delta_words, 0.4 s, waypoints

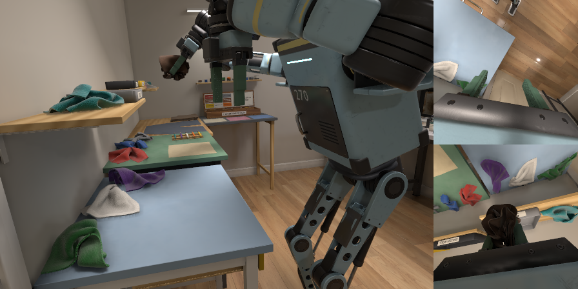R -158 -37 968, -65 76 -8, 14 1 -99, 26. L 21 39 526, -1 100 1, 48 1 -88, 76. Base. Camera 1162, -1 25 97, 100 5 0

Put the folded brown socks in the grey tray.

R away 1 tipaway 0 close 2 L away 1 B502489508
